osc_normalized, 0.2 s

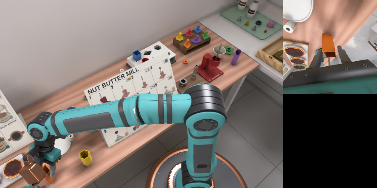R 484 501 81, -16 39 -90, -92 -38 0, 49. Base. Camera -11 463 1006, 42 -43 -80, -72 -70 0

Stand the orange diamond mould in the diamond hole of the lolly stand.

[-0.004, 0.014, -0.030, -0.004, 0.002, 0.002, 0.11, 0.000, 0.000, 0.000]
